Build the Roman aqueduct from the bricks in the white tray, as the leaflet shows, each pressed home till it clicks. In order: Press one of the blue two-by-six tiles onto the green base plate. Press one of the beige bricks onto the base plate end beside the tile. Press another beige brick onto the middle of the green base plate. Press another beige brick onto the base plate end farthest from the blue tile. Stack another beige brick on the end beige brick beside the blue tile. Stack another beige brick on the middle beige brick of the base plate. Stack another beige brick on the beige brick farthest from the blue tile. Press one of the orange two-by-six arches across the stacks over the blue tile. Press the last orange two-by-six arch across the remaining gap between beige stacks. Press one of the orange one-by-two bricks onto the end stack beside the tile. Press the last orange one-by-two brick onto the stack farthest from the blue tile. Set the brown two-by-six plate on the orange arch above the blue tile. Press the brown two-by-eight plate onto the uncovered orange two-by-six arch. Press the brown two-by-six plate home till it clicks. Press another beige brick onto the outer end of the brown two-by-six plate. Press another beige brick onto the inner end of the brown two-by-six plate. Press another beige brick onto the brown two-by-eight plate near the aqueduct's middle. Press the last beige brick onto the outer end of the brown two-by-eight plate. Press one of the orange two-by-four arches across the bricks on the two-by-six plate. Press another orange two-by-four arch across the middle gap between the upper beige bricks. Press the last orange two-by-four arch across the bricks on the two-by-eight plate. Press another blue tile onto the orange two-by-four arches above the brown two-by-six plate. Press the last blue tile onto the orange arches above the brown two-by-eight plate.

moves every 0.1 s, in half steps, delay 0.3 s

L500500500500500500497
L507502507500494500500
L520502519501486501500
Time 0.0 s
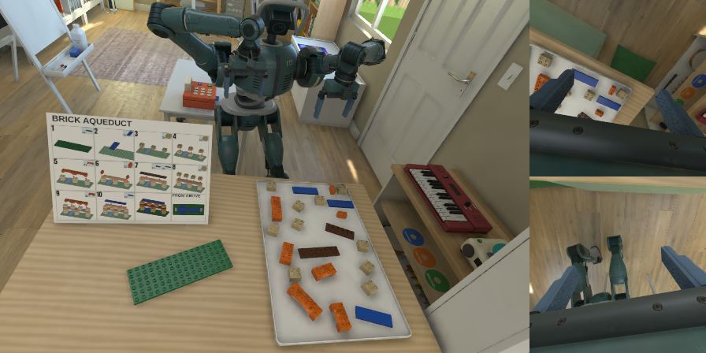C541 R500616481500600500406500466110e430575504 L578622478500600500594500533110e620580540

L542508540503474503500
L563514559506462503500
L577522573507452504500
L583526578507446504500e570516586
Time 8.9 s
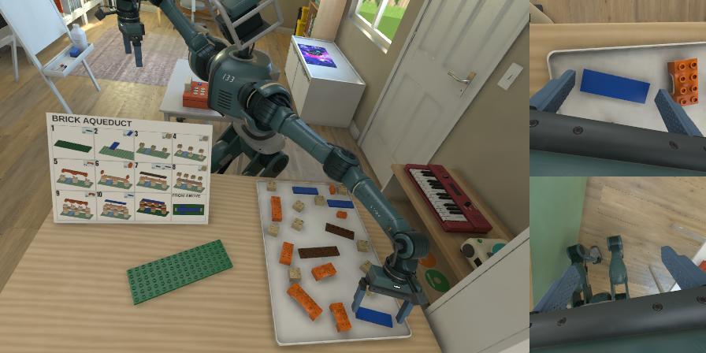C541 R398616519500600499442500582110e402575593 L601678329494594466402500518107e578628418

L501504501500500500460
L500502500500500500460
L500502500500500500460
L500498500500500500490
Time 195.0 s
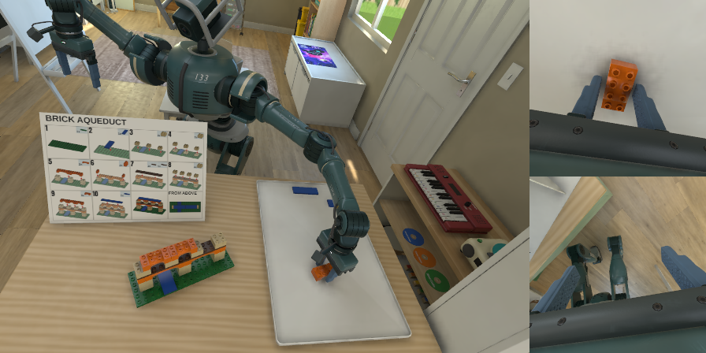C541 R377616466500600500410500543110e344575532 L571679358500600500461500592037e563625433

L500496500
L500472500
L494446500
L473444502
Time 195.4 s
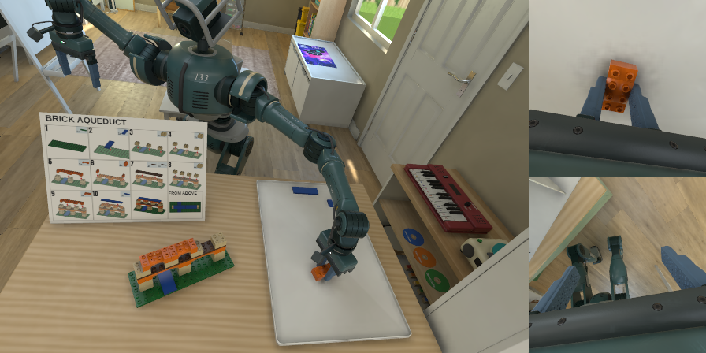C541 R377616466500600500410500543110e344575532 L571680359500600500461500592031e563625433

L449454501500498500500
L422458501500496500500
L404454503500494500500
L393454503500494500500
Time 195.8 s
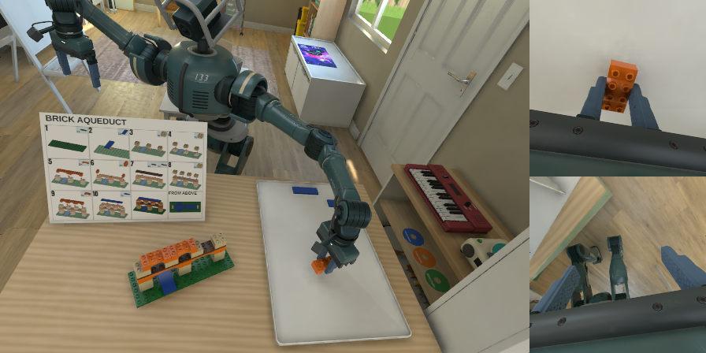C541 R377616466500600500410500543110e344575532 L566669359500600500461500592031e564623434

L391456502501496501500
L391460502501496501500e470486474
L388462502501494501500e467484474
L387466503501494501500
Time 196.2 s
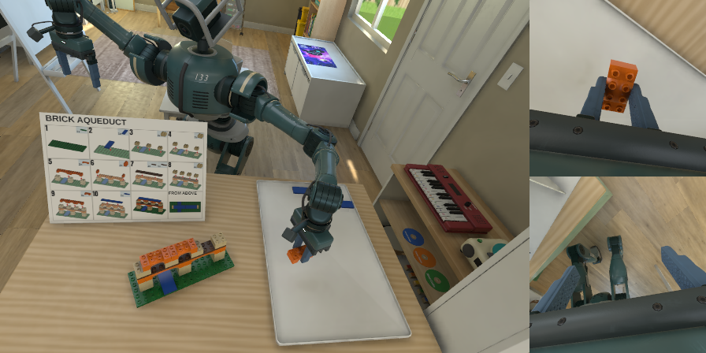C541 R377616467500600500410500543110e344575532 L547660359500600499457501590031e562622432

L385470502500494500500
L384474503500496500500
L384480503500496500500
L390488503501494501500
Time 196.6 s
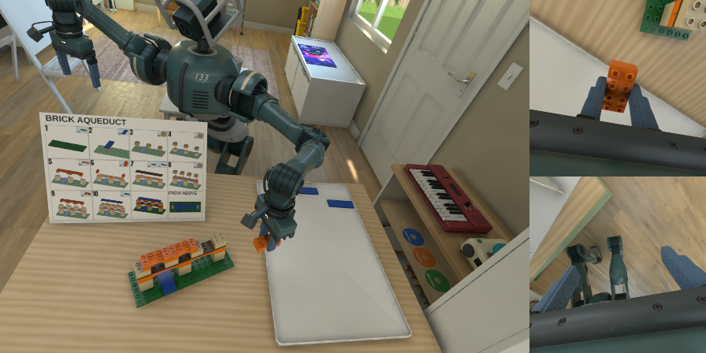C541 R377616466500600500410500543110e344575532 L519651360500600500453500588031e552618424

L401494503
L424502502499498501500
L448508500499498501500
L473510499
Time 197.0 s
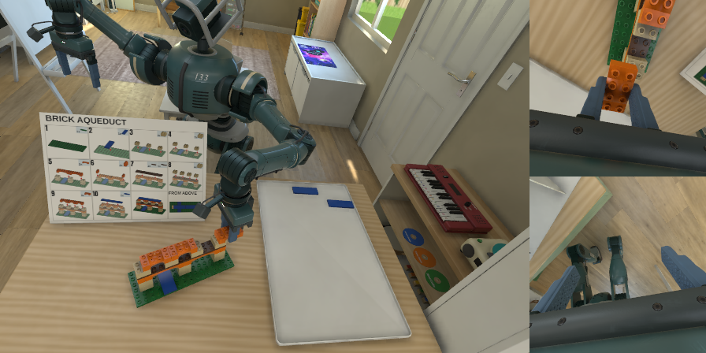C541 R377616466500600500410500543110e344575532 L496648361500600501450499587031e540617417

L492508500
hold
hold
hold
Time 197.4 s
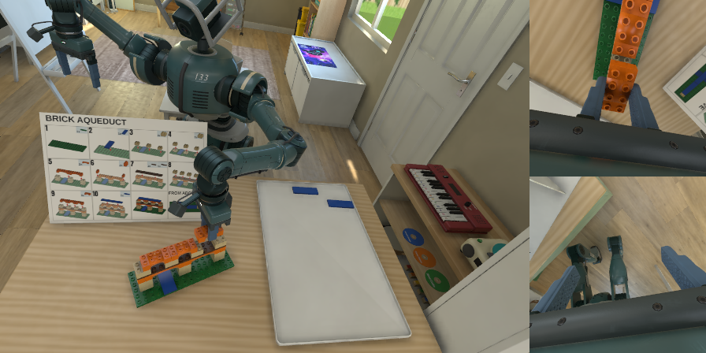C541 R377616466500600500410500543110e344575532 L488650361499600500449500586031e536617416

hold
hold
hold
L501500501
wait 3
L499506499
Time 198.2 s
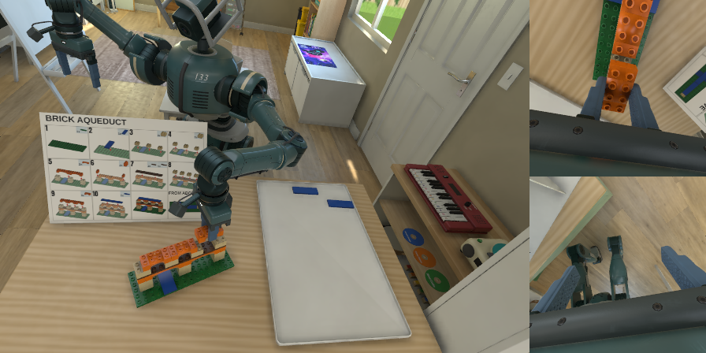C541 R377616466500600500410500543110e344575532 L489650361499600500449500586031e536618416

L499514499501498499500
L499526499
L499532499
L499526499
L497514497
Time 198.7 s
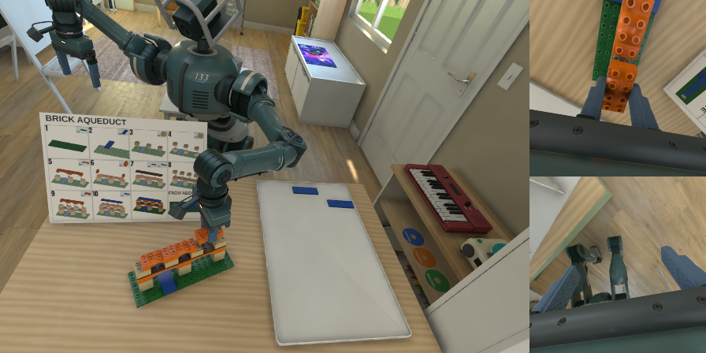C541 R377616466500600500410500543110e344575532 L488653361500600501449499586031e536619416

L497508497
L499508499
L501514501
L501522501
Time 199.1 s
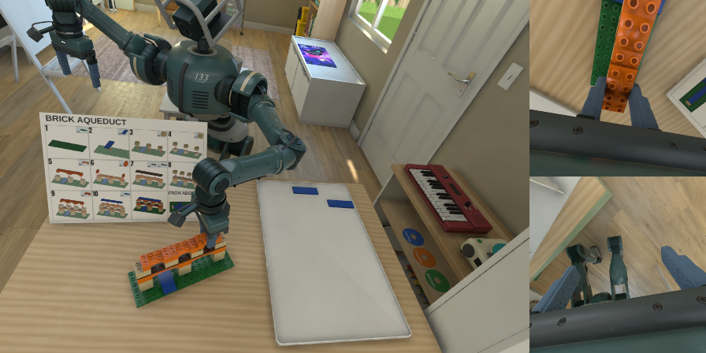C541 R377616466500600500410500543110e344575532 L488657361500600501449499586031e536620416

L501530501501500499500
L501532501
hold
hold
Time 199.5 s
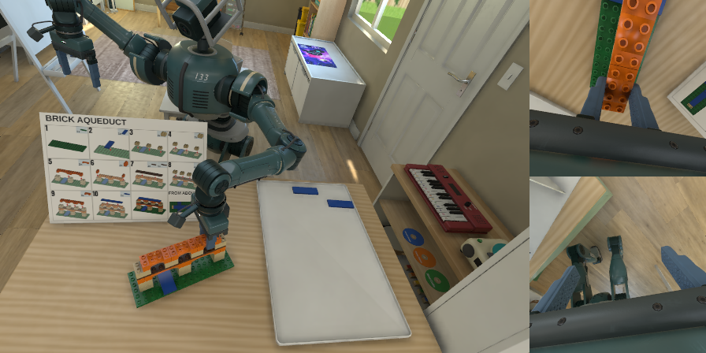C541 R377616467500600499410501543110e344575532 L488658361500600500449500586031e536621416

L503518500
L503506500503500500512
L500502500
L500502500501500499500
hold
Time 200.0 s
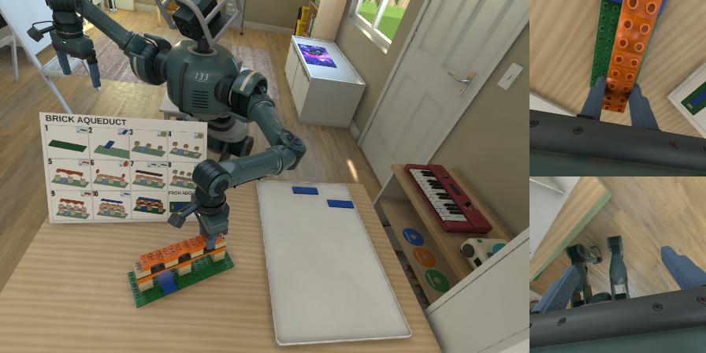C541 R377616467500600499410501543110e344575532 L488658361500600500449500586031e536621416

L501494501
L500474500
L503452503
L520454522499504501500
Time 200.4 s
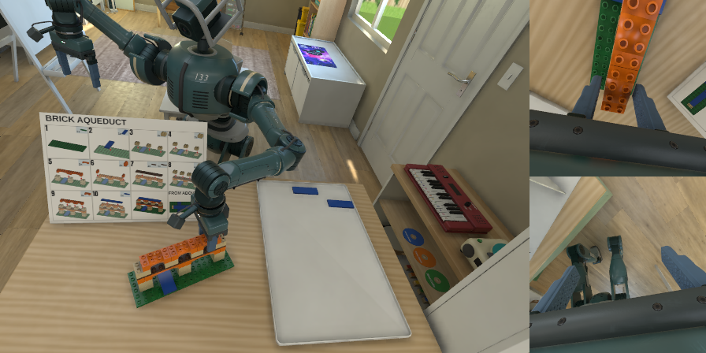C541 R377616467500600500410500543110e344575532 L488658361500600501449500586043e536621416

L544470544497508503500
L567480566499510504500
L579486580499512504500
L583498587497514506500
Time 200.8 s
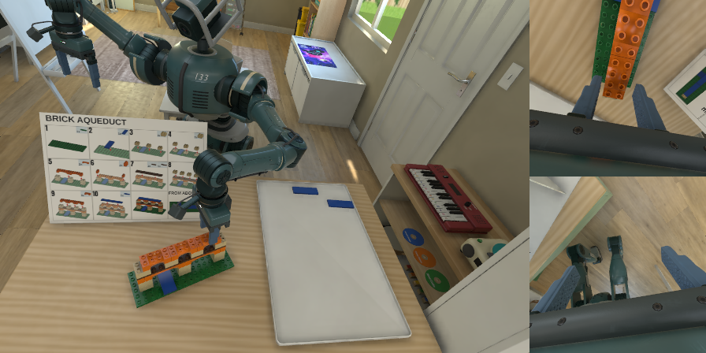C541 R377616466500600500410500543110e344575532 L491650364500600500451500587043e542619418

L585510588499514507500
L585518588500514506500
L585522588500514506500
L585526588499514507500
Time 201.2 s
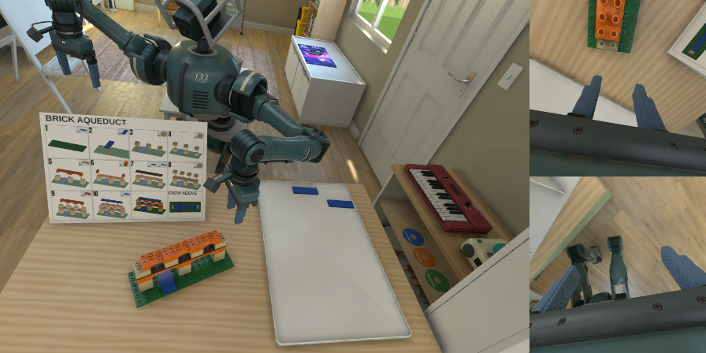C541 R377616466500600500410501543110e344575532 L508648381496600497459501591043e564620433

L586528587499514507500e567496627
L586530587500514506500e552498631
L582532585500512506500e539502636
L582534585500512506500e525502637
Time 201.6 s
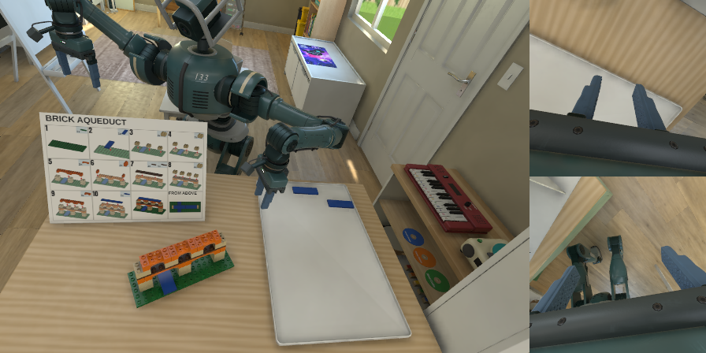C541 R377616466500600500410501543110e344575532 L524653397491600497467500594043e577620452

L582536585497514506500e511506640
L582538585499514507500e498508633
L580538584500514506500e488510623
L576540577499512504500e480510605
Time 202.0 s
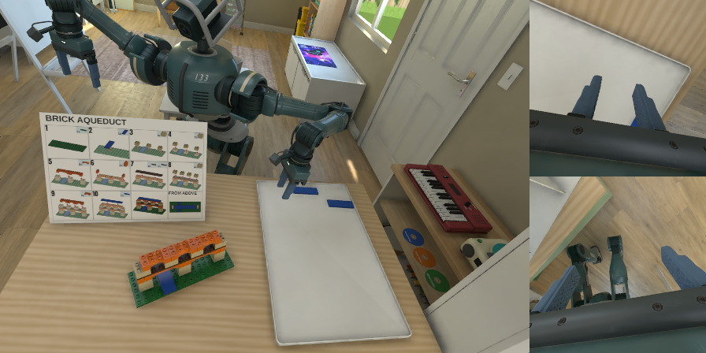C541 R377616467500600500410500543110e344575532 L542659415487599497477500597043e586620481

L566538567500512503500e476514587
L548530551500508503500
L531522532501506501500
L516512515
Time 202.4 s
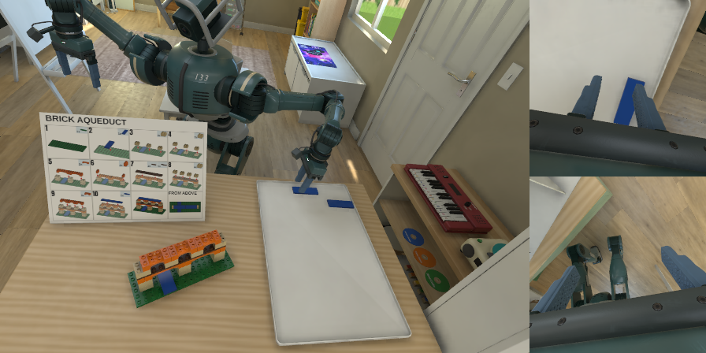C541 R377616467500600500410500543110e344575532 L559668433482598497486501599043e584622508

hold
hold
hold
hold
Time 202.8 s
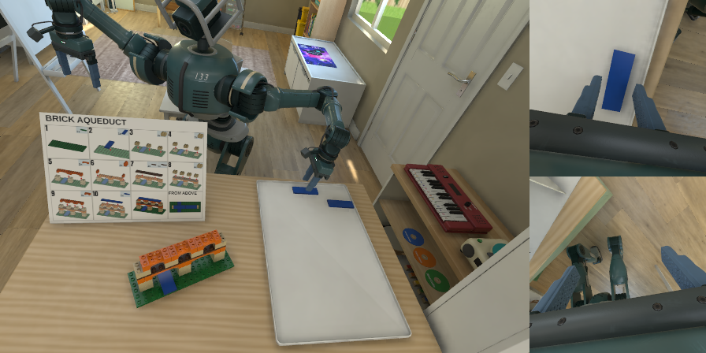C541 R377616466500600500410500543110e344575532 L567673441480598498491500600043e581624517

L500526500
L500548503
L501542501
L500520500500500500460e500510500
L500506500500500500460
